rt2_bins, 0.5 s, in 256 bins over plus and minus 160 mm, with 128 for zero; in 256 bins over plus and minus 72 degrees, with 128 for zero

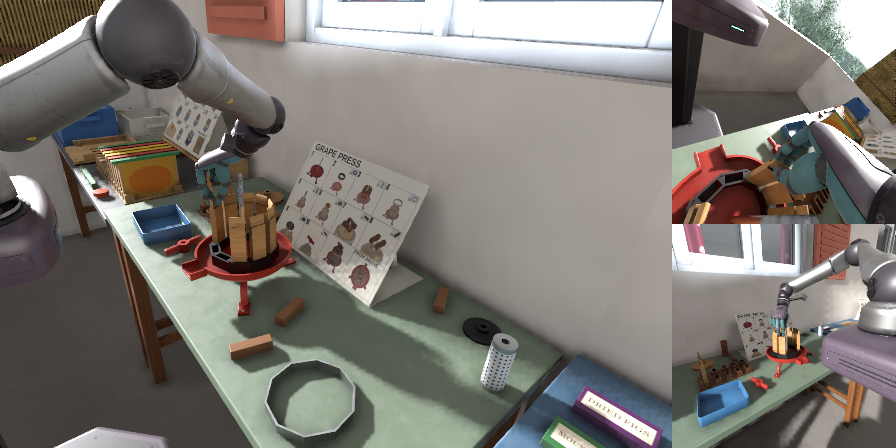R 450 70 203, -4 5 -100, -59 80 7, 2, tips 15 37 124, 24 54 126, 5 54 125, -10 43 56, -22 42 51. Base. Camera 160 -727 569, 56 69 -46, 79 -61 5

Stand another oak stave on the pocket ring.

0 128 128 124 128 128 128 215 125 104 135 129 143 131 129 143 132 128 127 130 128 127 129 128 128 128
